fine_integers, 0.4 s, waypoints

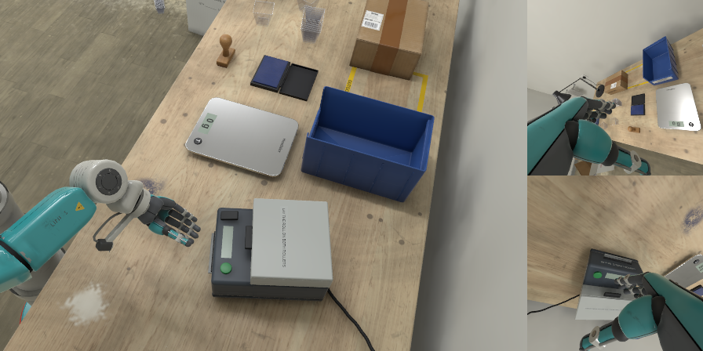R 337 -359 173, 57 -77 -28, 21 47 -86, 63, tips 10 -8 81, 14 69 82, 3 70 83, -8 70 80, -19 69 68. L 415 -33 440, 0 0 -100, -100 0 0, 63, tips 10 8 81, 14 -69 82, 3 -70 83, -8 -70 80, -19 -69 68. Camera 267 -670 810, 30 48 -83, 89 -45 6
33659,-35918,17257,-1863,21060,-13502,6340,985,-763,8132,1394,6942,8211,260,6985,8272,-829,7007,8028,-1858,6865,6761,41549,-3298,43997,-22217,22207,51,6340,994,759,8134,1394,-6943,8211,262,-6974,8270,-830,-7023,8022,-1858,-6865,6761

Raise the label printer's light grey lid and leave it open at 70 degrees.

37721,-34766,15707,-7995,17366,-14884,6340,982,-761,8133,1394,6941,8211,259,6984,8273,-829,7005,8029,-1859,6863,6762,41583,-3286,43962,-22215,22208,45,6340,994,759,8134,1394,-6943,8211,262,-6974,8270,-830,-7023,8022,-1858,-6865,6761
